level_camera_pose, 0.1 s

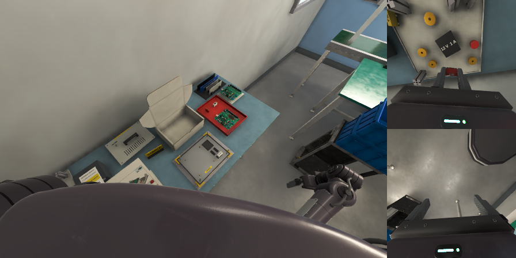R 509 693 112, 0 100 0, -99 0 17, 110. L -712 674 82, -6 99 9, -87 -1 -48, 27. Base. Head 10 58. Camera 742, 0 85 53, 100 0 0
R627673278500600500401500517110 L322668271494599509413499452027 B500500500 E500500

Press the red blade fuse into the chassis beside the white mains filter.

L331659273496599510411500455000
